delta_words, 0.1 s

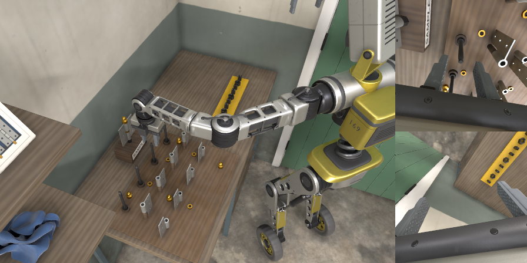R 421 605 1159, 0 100 0, -92 0 -40, 110. L -175 927 749, 0 100 0, 93 0 -38, 42. Base. Camera 1082, 0 76 65, 100 0 0

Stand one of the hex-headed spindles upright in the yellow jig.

R right 0 L down 32 away 1 tipaway 0 B500500500
